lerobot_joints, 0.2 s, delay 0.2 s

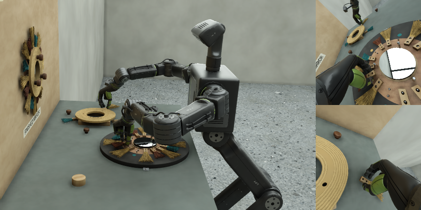R joints 69 72 -75 99 48 -72 72, 514 -452 867, 0 -1 -100, 79 -61 0, 20, tips 15 29 124, 24 64 126, 6 64 125, -10 40 66, -21 40 59. L joints 83 52 -90 123 80 -50 5, 388 81 885, -1 0 -100, -38 92 0, 11, tips 15 -34 124, 23 -60 125, 6 -60 125, -10 -43 56, -22 -41 51. Torso joints 365. Base. Camera 382 1677 1580, -7 -95 -31, -100 6 6
{"right_j1.pos": 68.9, "right_j2.pos": 71.7, "right_j3.pos": -75.1, "right_j4.pos": 99.5, "right_j5.pos": 47.5, "right_j6.pos": -71.9, "right_j7.pos": 71.5, "right_grip.pos": 21, "right_thumb_x.pos": 15.2, "right_thumb_y.pos": 29.4, "right_thumb_z.pos": 124.1, "right_index_x.pos": 23.8, "right_index_y.pos": 64.1, "right_index_z.pos": 125.5, "right_middle_x.pos": 6.2, "right_middle_y.pos": 64.2, "right_middle_z.pos": 125.2, "right_ring_x.pos": -9.8, "right_ring_y.pos": 40.5, "right_ring_z.pos": 66.2, "right_little_x.pos": -21.1, "right_little_y.pos": 39.6, "right_little_z.pos": 59.2, "left_j1.pos": 82.5, "left_j2.pos": 51.9, "left_j3.pos": -90.2, "left_j4.pos": 123.3, "left_j5.pos": 79.9, "left_j6.pos": -50.4, "left_j7.pos": 5.4, "left_grip.pos": 11, "left_thumb_x.pos": 15.0, "left_thumb_y.pos": -33.7, "left_thumb_z.pos": 124.1, "left_index_x.pos": 23.3, "left_index_y.pos": -59.6, "left_index_z.pos": 125.1, "left_middle_x.pos": 6.4, "left_middle_y.pos": -59.7, "left_middle_z.pos": 125.2, "left_ring_x.pos": -10.0, "left_ring_y.pos": -43.4, "left_ring_z.pos": 55.7, "left_little_x.pos": -21.8, "left_little_y.pos": -41.4, "left_little_z.pos": 51.3, "t1.pos": 365.2, "forward.pos": 0.0, "left.pos": 0.0, "turn_left.pos": 0.0}

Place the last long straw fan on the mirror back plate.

{"right_j1.pos": 67.7, "right_j2.pos": 71.4, "right_j3.pos": -75.4, "right_j4.pos": 99.1, "right_j5.pos": 46.5, "right_j6.pos": -70.6, "right_j7.pos": 72.4, "right_grip.pos": 21, "right_thumb_x.pos": 15.4, "right_thumb_y.pos": 30.0, "right_thumb_z.pos": 124.2, "right_index_x.pos": 23.8, "right_index_y.pos": 63.6, "right_index_z.pos": 125.0, "right_middle_x.pos": 6.1, "right_middle_y.pos": 63.5, "right_middle_z.pos": 125.4, "right_ring_x.pos": -9.8, "right_ring_y.pos": 40.5, "right_ring_z.pos": 66.3, "right_little_x.pos": -21.3, "right_little_y.pos": 39.7, "right_little_z.pos": 59.1, "left_j1.pos": 81.8, "left_j2.pos": 51.7, "left_j3.pos": -90.6, "left_j4.pos": 122.9, "left_j5.pos": 79.5, "left_j6.pos": -49.8, "left_j7.pos": 4.6, "left_grip.pos": 0, "left_thumb_x.pos": 16.0, "left_thumb_y.pos": -50.7, "left_thumb_z.pos": 118.1, "left_index_x.pos": 22.2, "left_index_y.pos": -51.3, "left_index_z.pos": 122.3, "left_middle_x.pos": 6.1, "left_middle_y.pos": -51.8, "left_middle_z.pos": 121.1, "left_ring_x.pos": -10.1, "left_ring_y.pos": -43.7, "left_ring_z.pos": 55.4, "left_little_x.pos": -21.3, "left_little_y.pos": -41.0, "left_little_z.pos": 51.7, "t1.pos": 365.2, "forward.pos": 0.0, "left.pos": 0.0, "turn_left.pos": 0.0}
